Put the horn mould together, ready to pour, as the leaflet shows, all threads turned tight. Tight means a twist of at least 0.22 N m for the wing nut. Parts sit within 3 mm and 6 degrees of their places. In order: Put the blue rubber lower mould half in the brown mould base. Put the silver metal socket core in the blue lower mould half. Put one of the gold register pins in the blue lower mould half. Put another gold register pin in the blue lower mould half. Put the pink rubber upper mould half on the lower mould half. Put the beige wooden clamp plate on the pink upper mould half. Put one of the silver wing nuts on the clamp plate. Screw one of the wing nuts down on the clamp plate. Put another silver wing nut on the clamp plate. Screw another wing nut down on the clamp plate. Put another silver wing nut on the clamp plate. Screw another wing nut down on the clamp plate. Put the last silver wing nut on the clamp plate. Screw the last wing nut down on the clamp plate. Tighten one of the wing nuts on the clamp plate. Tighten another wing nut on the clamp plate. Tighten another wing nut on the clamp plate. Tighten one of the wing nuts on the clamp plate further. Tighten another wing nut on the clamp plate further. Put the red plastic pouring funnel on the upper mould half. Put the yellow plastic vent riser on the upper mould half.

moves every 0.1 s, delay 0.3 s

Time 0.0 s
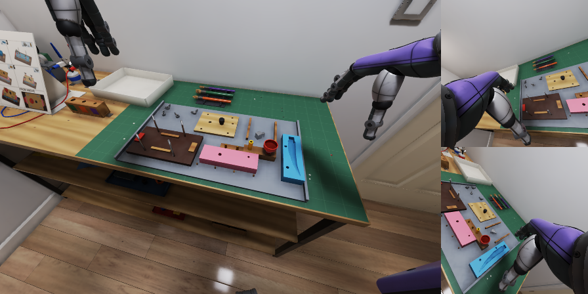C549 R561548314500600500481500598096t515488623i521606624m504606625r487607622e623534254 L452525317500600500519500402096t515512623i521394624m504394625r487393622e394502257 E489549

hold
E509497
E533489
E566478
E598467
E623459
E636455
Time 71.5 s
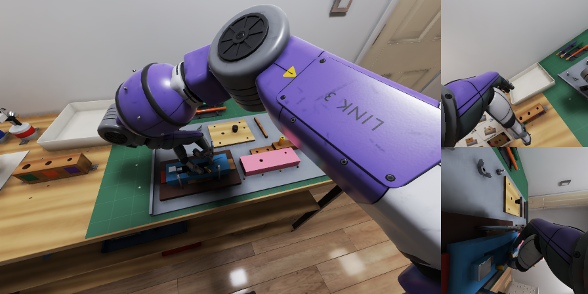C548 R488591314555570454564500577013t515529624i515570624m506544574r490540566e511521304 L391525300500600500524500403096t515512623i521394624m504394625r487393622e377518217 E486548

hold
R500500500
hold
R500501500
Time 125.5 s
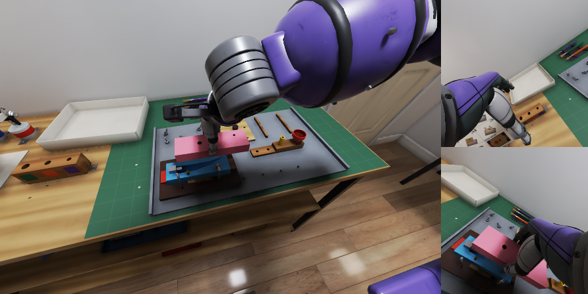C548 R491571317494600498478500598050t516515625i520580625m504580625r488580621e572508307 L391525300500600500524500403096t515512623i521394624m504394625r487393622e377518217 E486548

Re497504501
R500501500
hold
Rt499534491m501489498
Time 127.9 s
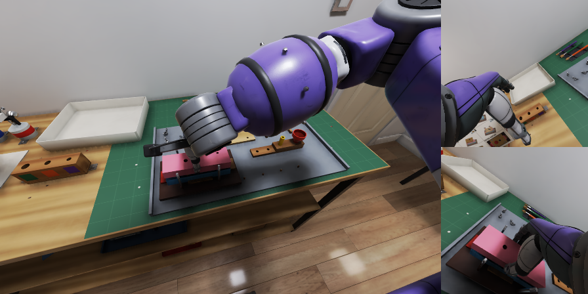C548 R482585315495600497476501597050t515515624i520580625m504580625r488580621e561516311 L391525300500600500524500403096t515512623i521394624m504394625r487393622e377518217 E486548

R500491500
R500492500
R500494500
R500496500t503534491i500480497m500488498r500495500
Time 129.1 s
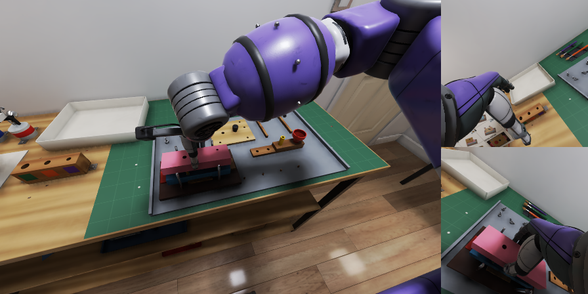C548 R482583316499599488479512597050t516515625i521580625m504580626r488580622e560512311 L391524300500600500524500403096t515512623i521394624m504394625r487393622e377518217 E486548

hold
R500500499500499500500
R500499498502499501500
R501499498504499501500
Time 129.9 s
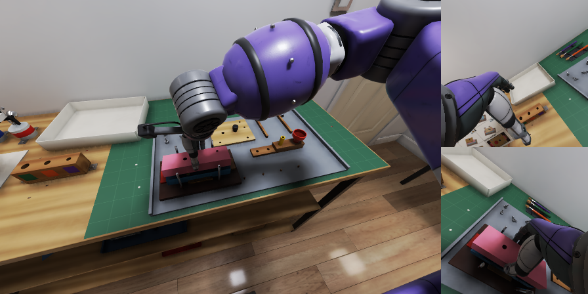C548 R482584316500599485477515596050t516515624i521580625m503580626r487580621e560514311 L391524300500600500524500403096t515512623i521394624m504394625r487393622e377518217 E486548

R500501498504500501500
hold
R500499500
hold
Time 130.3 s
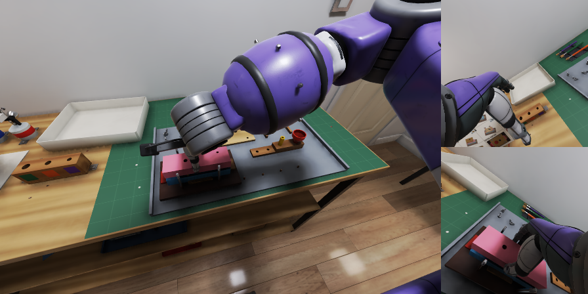C548 R482585315496600498478501597050t516515624i521580625m503580626r487580621e559514311 L391525300500600500524500403096t515512623i521394624m504394625r487393622e377518217 E486548

R500499500
R500502501
R500505501
hold
hold
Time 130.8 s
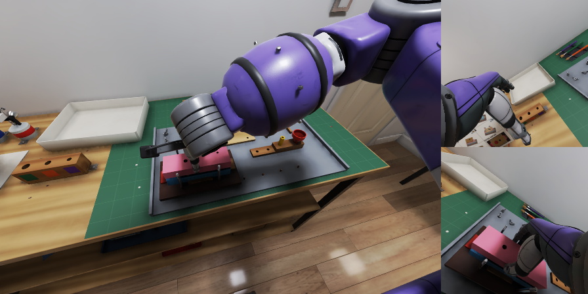C548 R482586316497600498477501597050t516515624i521580625m503580626r487580621e559514311 L391525300500600500524500403096t515512623i521394624m504394625r487393622e377518217 E486548

hold
R500500500
hold
R500501500
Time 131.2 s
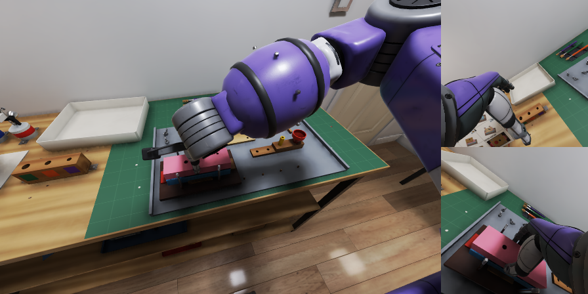C548 R482587316497600498477501597050t515515624i521580625m503580626r487580621e559515312 L391525300500600500524500403096t515512623i521394624m504394625r487393622e377518217 E486548

R500501500501499500500
hold
R500499500500500500500
hold
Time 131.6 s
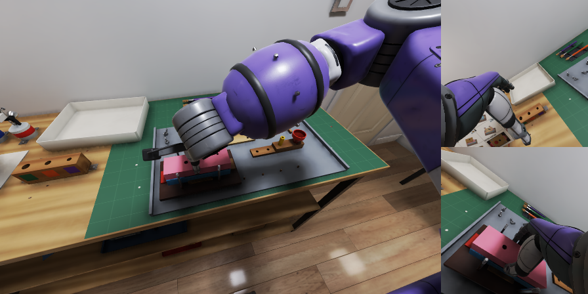C548 R482588316497600498477501597050t515515624i521580625m503580626r487580621e559516312 L391525300500600500524500403096t515512623i521394624m504394625r487393622e377518217 E486548

hold
R500500500t500518497i500490499m500494499r500498500
Rt499500500i500499500m500499500r500499500
Rt500499500i500501500m500501500r500501500
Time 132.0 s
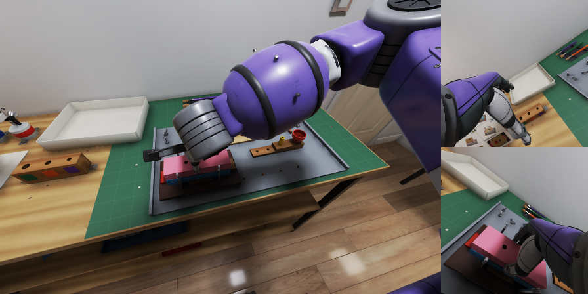C548 R482588316497600498477501597050t515515624i521580625m503580626r487580621e559516312 L391525300500600500524500403096t515512623i521394624m504394625r487393622e377518217 E486548

Rt500499500i500502500m500502500r500502500
Ri500502500m500503500r500503500
Rt500499500i500503500m500503500r500503500
Rt500492500i500508500m500507500r500508500
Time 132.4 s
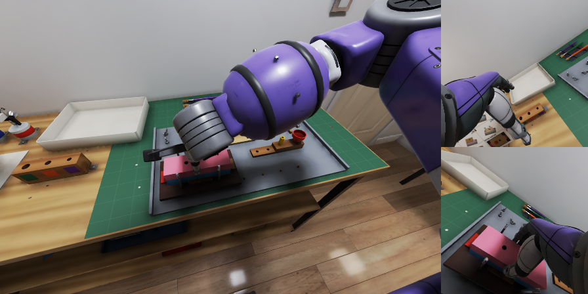C548 R482588316497600499477501597054t515511624i521581625m503581626r487580622e559516312 L391525300500600500524500403096t515512623i521394624m504394625r487393622e377518217 E486548

hold
Rt500495500i500504500m501503500r500504500
Rt499500500i500499500
Rt500502500r500499500
hold
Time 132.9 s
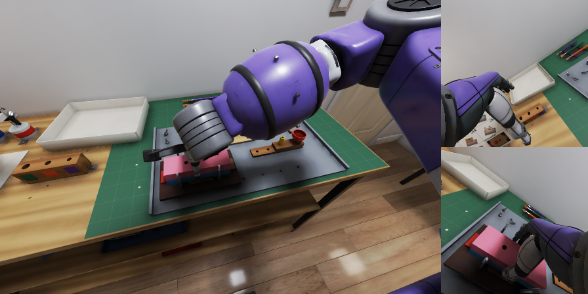C548 R482588316497600499477501597065t515507624i521587626m503586626r487587622e559516312 L391525300500600500524500403096t515512623i521394624m504394625r487393622e377518217 E486548

hold
R500494500
R500488500
R500486500
R500488499e503490498
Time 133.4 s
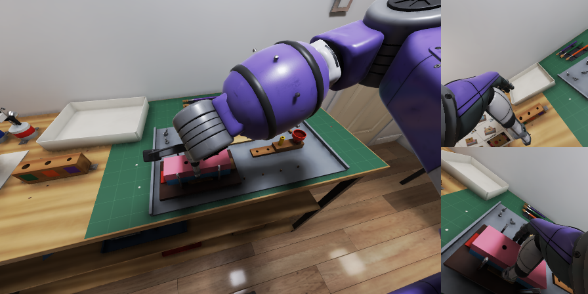C548 R482588316497600499477501597068t515505624i521588626m504588626r487588622e559516312 L391525300500600500524500403096t515512623i521394624m504394625r487393622e377518217 E486548

R500492500e501491498
R500497500e500496499
hold
hold
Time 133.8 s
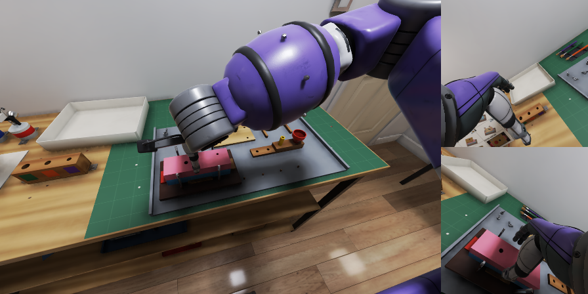C548 R482582316497600499477501597067t515505624i521588626m504588626r487588622e560512311 L391525300500600500524500403096t515512623i521394624m504394625r487393622e377518217 E486548

hold
Rt500498500i501503500m500501499r500499500
Rt500493501i501509501m500506500r500484496
Rt500487500i502514500m501512500r501460479
Rt500485498i502514498m502515500r502455455
Rm502512500r503471452
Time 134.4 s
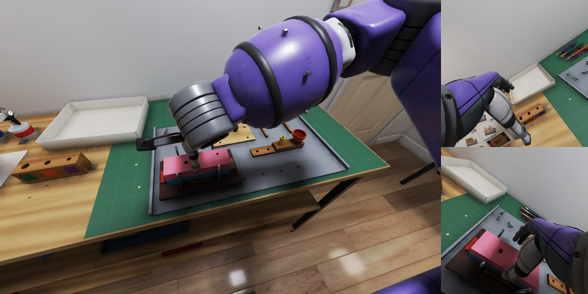C548 R482581316497600499477501597069t515505624i521589626m504588625r487587622e560511311 L391524300500600500524500403096t515512623i521394624m504394625r487393622e377518217 E486548

Rr502491467
hold
Rt500499500r500500495
R500499500t500509502i501500500m500498500r500500498
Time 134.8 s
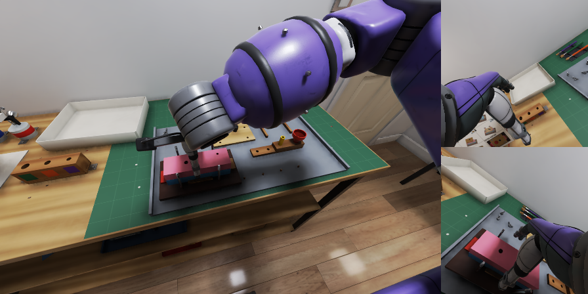C548 R482581316497600499477501597096t515489623i523602626m506605626r490540574e560511311 L391524300500600500524500403096t515512623i521394624m504394625r487393622e377518217 E486548

R501491502500501500500t500515502i501494500m500492500
R503483504500504500500t500516501i500491499m500489499
R507482510500510500500t500511500m500489499
R511486516501516500500t500510500i500492499m500489500
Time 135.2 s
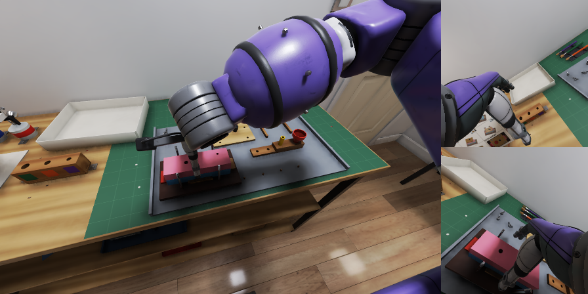C548 R482581316497600498477501597096t515489623i523601626m506605626r490540566e560511311 L391524300500600500524500403096t515512623i521394624m504394625r487393622e377518217 E486548

R516490523501522499500t500512500i500489500m500488500
R519494528500527499500t500514500i500487500m500488500e497495499
R520497531501529499500t500511500i500487500m500488500e495497500
R521499531501530499500t500507500i500489500m500488500e494500501
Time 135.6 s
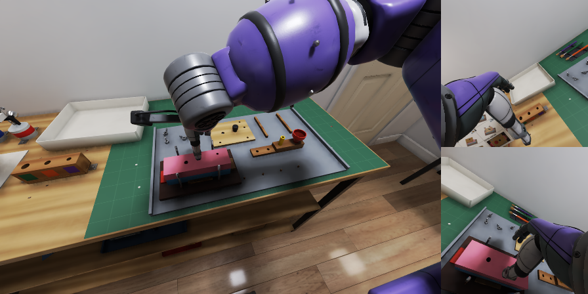C548 R486574321496600500495500600066t515508625i523589625m506590625r490540566e561508310 L391524300500600500524500403096t515512623i521394624m504394625r487393622e377518217 E486548

R521501531501531499500t500502500i500495500m500495500
R521501532501531499500t500502500i500496500m500495500
R521501532500531498500t500503499
R521500532500530498500t501514497i500493499m500493498r500500498
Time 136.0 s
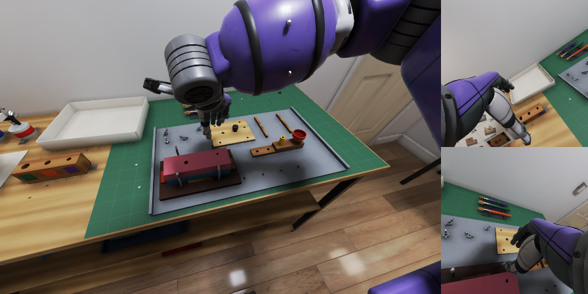C548 R495573334498600501539499592038t515521625i523573625m506575625r490540566e560507310 L391525300500600500524500403096t515512623i521394624m504394625r487393622e377518217 E486548

R521501532500530499500t500503500i500499500m500499500r499500500e487503502
R520504530501529499500t500497500i500501500r500500501e483498501
R518511526501525499500t499492501r500500501e483503502
R515519522500521499500
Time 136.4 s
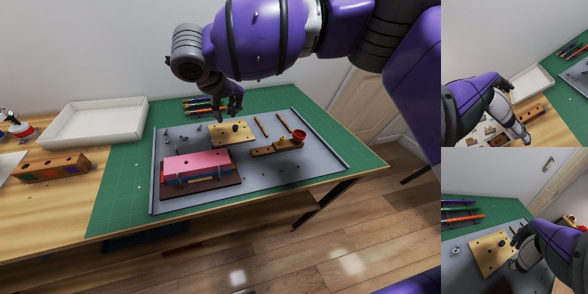C548 R504573349501600501576498565026t516529623i523569625m506570624r490540565e556510311 L391525300500600500524500403096t515512623i521394624m504394625r487393622e377518217 E486548

R511525518500516499500
R508525513501512499500
R505524507501507500500
R502520503500503500500
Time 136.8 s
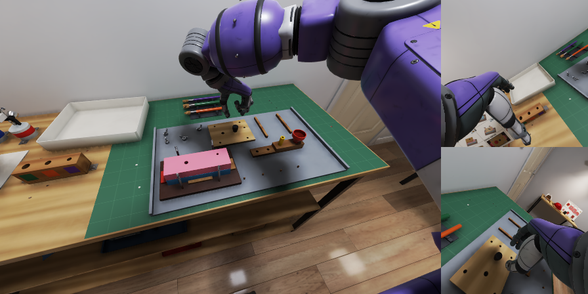C548 R512579359503600501594497533034t515522624i523571625m506571625r490540566e549513312 L391525300500600500524500403096t515512623i521394624m504394625r487393622e377518217 E486548

R501512501
hold
hold
R500508500
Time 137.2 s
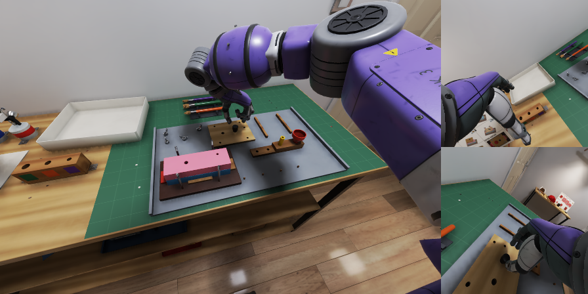C548 R514589362503600500597497524034t515522624i523571625m506571625r490540566e546521313 L391525300500600500524500403096t515512623i521394624m504394625r487393622e377518217 E486548

R500516500
R499518500
R499515500e497506500
R500509500e497501500
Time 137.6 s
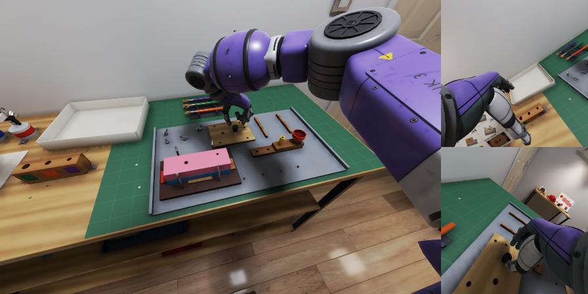C548 R514591362503600500597497524034t515522624i523571625m506571625r490540566e545522313 L391525300500600500524500403096t515512623i521394624m504394625r487393622e377518217 E486548

hold
hold
hold
Rt500503500i500498500m500497500
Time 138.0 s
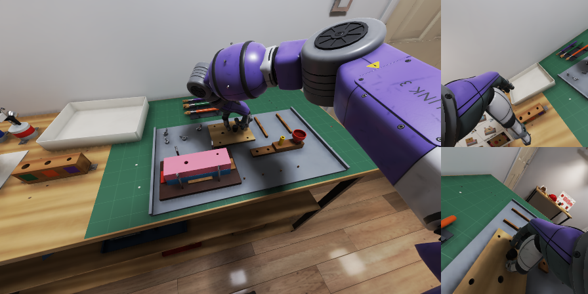C548 R514597362503600501597497524034t515522624i523571625m506571625r490540566e544525314 L391525300500600500524500403096t515512623i521394624m504394625r487393622e377518217 E486548

Rt500505500i500496500m500495500
Rm500495500
Rt500504500i500496500m500495500
Rt500503500i500496500m500495500
Rt500503500i500496500m500495500
Rt500503500i500496500m500495500
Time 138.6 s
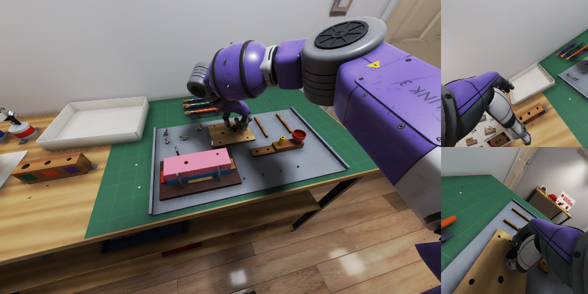C548 R514596362503600501597497524027t515526624i523568625m506567625r490540566e544525314 L391525300500600500524500403096t515512623i521394624m504394625r487393622e377518217 E486548

Rt500499500i500496500m500495500
Ri500496500m500495500
Ri500496500m500500499
Ri500495500m500501499
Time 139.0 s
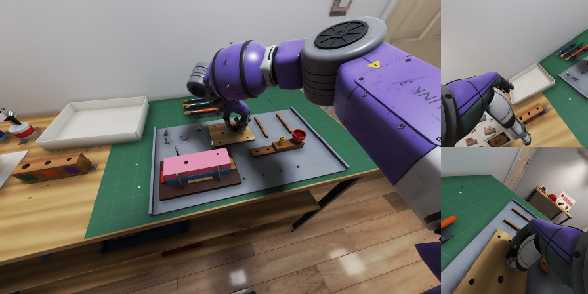C548 R514596362503600501597497524019t515529624i523563625m506561625r490540566e544525314 L391525300500600500524500403096t515512623i521394624m504394625r487393622e377518217 E486548

Rt500501500i500499500m500499499
Rt501506499i500498499m500495499r500500499
Rt501511498i499496498m500493498r500500497
Rt501509498i499497498m500495498
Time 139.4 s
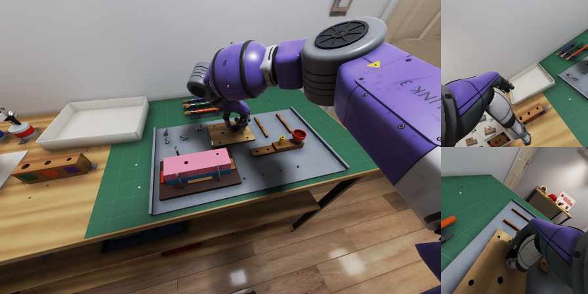C548 R514596362503600501597497524018t515527624i524559626m506560625r490540566e544524314 L391525300500600500524500403096t515512623i521394624m504394625r487393622e377518217 E486548

Rt501509498i499496499m500495498r500500497
Rr500500497
hold
Rm499495498r500500497
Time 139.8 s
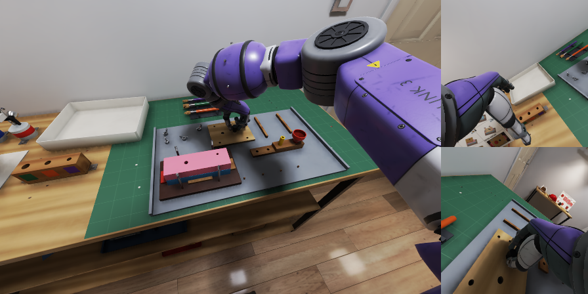C548 R514596362503600501597497524015t515529624i524559625m507559625r490540563e544525314 L391525300500600500524500403096t515512623i521394624m504394625r487393622e377518217 E486548

R500499500
R500495500r500501497
R500488500
R500480500
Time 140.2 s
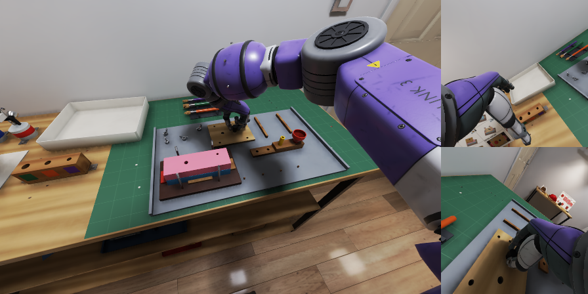C548 R514596362503600501597497524015t515529624i524559625m506559625r490540560e544524314 L391525300500600500524500403096t515512623i521394624m504394625r487393622e377518217 E486548

R500472500t500509498r500501498
R499462498t500510497m500495498
R498455496t500512497i499495498m500494498r500501499
R493454488t500513496r500501499e500469494
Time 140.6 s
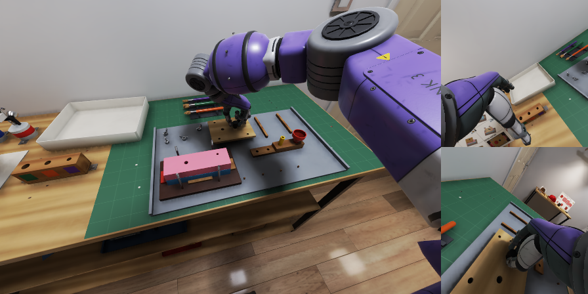C548 R514590362503600501597497524015t515528624i524559625m506558625r490541558e545522313 L391525300500600500524500403096t515512623i521394624m504394625r487393622e377518217 E486548

R488460478m500493497e494460490
R482472467500501500500e492464489
R478484460e490473490
R476494457e486479491
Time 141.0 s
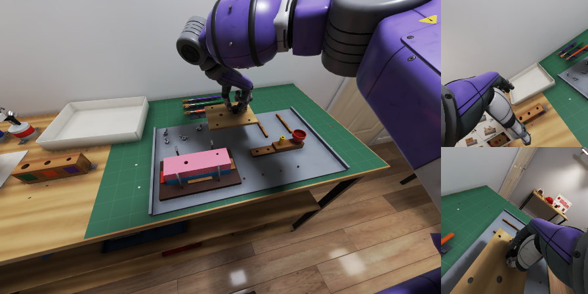C548 R511571358503600501597497524014t515529624i524559625m506558625r490543556e546512312 L391525300500600500524500403096t515512623i521394624m504394625r487393622e377518217 E486548

R476498458e485486493
R476500457499501500500e485491494
R476501456
R476502457499501500500
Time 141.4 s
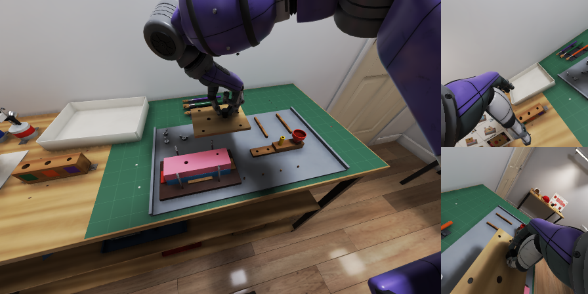C548 R503565344503600501597497524014t515529624i524559625m507558625r490543555e542498307 L391525300500600500524500403096t515512623i521394624m504394625r487393622e377518217 E486548

R477504460
R485512473
R493518487
R497513496
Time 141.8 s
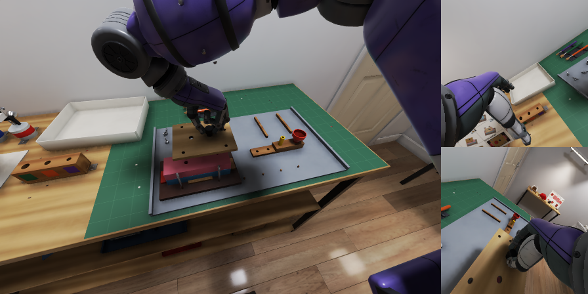C548 R492566322503600501597496522014t515529624i524559625m507558625r490543555e535495305 L391525300500600500524500403096t515512623i521394624m504394625r487393622e377518217 E486548

hold
R500501500
hold
hold
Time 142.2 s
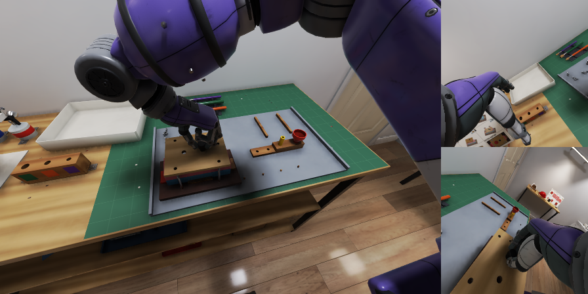C548 R488571317503600501597497522014t515529624i524559625m507558625r490543555e530498305 L391525300500600500524500403096t515512623i521394624m504394625r487393622e377518217 E486548

hold
R500501501499499501500
R500503501498497502500
R500504500
R500504500
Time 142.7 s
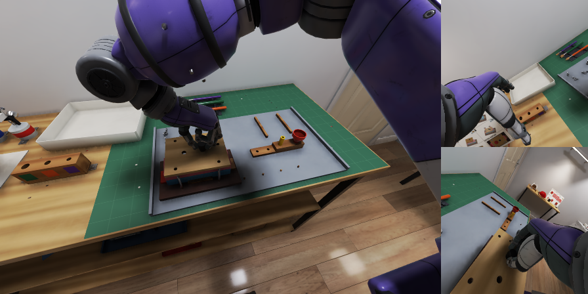C548 R488571317503600500597497522014t515529624i524559625m507558625r490543555e530498305 L391525300500600500524500403096t515512623i521394624m504394625r487393622e377518217 E486548

R500504500
R500505500
R500504500
hold
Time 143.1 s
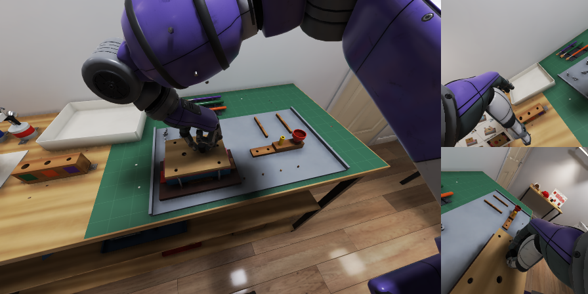C548 R488573317502600499597499525014t515529624i524559625m507558625r490543555e531499306 L391525300500600500524500403096t515512623i521394624m504394625r487393622e377518217 E486548

hold
hold
R500504500
R500509500
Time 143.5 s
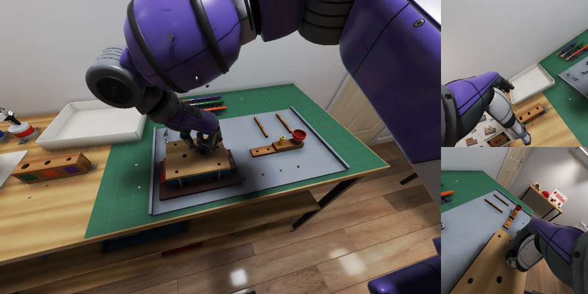C548 R488575317502600499597499525014t515529624i524559625m507558625r490543555e531500306 L391525300500600500524500403096t515512623i521394624m504394625r487393622e377518217 E486548

R499511499
R499510499t500513497i500496499m499492496
hold
hold
R500500500
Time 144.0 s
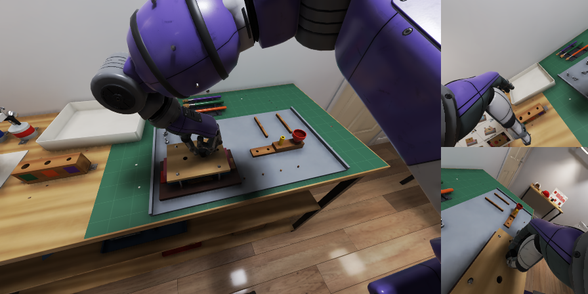C548 R488578317502600499597499525014t515529624i524559625m507558625r490543555e530502306 L391525300500600500524500403096t515512623i521394624m504394625r487393622e377518217 E486548

hold
Rt499509498i499497499m500495498
Rt500503499i500499499m500498499
Rt500499500i500501500m500501500
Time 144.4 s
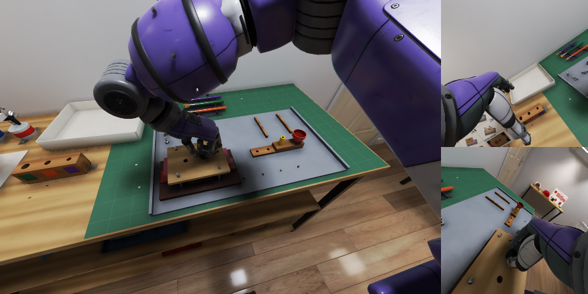C548 R488579317502600499597499525014t515529624i525559625m506557625r490543555e530503307 L391525300500600500524500403096t515512623i521394624m504394625r487393622e377518217 E486548

Rt500499500i500501500m500501500
Rt500498500i500502500m500502500
Rt500498500i500503500m500503500
Rt500495500i500507500m500508500r500499502
Rt500495500i500508500m500510500r500499505
Rt500498500i499506500r500498507
Rr500498506
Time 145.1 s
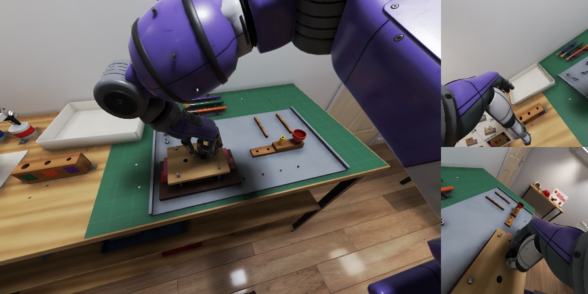C548 R488579317502600499597499525018t515527624i525561625m506559625r490543555e530503307 L391525300500600500524500403096t515512623i521394624m504394625r487393622e377518217 E486548

R500499500r500499505
R500493500
R500486500r500500502
R500483500
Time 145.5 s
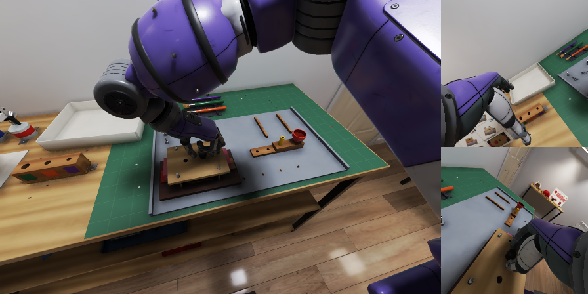C548 R488579317502600499597499525031t515523624i524569625m506570625r490541562e530503307 L391525300500600500524500403096t515512623i521394624m504394625r487393622e377518217 E486548

R500484500r500500501e502489496
R500490500
hold
R500500500
